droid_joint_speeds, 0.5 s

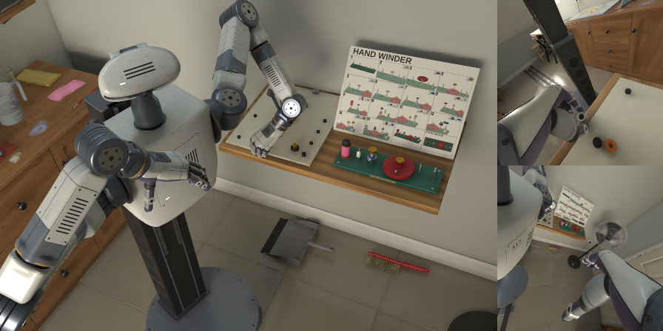R joints -66 130 126 118 -49 89 -172, 299 -118 458, -1 0 -100, 18 98 0, 96, tips 15 -12 123, 21 106 124, 4 106 125, -13 107 122, -28 104 102. L joints 63 134 -117 133 106 -69 -115, -4 398 26, -26 6 -96, 21 98 0, 12, tips 15 -27 124, 15 -65 126, 7 -43 74, -10 -40 66, -21 -39 59. Torso joints 694. Base. Camera 935 -439 1186, -55 46 -70, 70 71 -9

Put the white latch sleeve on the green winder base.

[0.00, 0.00, 0.00, 0.00, 0.00, 0.00, 0.00, 0.00, 0.000, 0.000, 0.000, 0.000, 0.000, 0.000, 0.000, 0.000, 0.000, 0.000, 0.000, 0.000, 0.000, 0.000, 0.000, 0.00, 0.00, 0.00, 0.00, 0.00, 0.00, 0.00, 1.00, 0.002, -0.014, -0.004, 0.003, 0.017, -0.006, 0.000, 0.000, -0.004, 0.000, 0.000, -0.004, 0.000, 0.001, -0.003, 0.000, 0.000, 0.000, 0.000]
